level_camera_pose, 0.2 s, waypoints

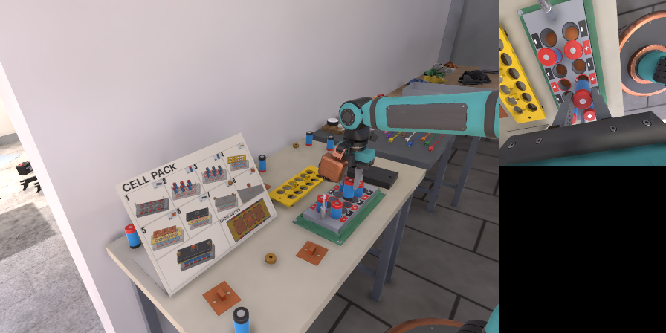R 290 485 787, 0 100 0, 73 0 -68, 31. Base. Camera 605, -2 46 89, 100 5 0
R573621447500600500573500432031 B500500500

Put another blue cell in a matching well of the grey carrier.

R572623447500600500573500432000
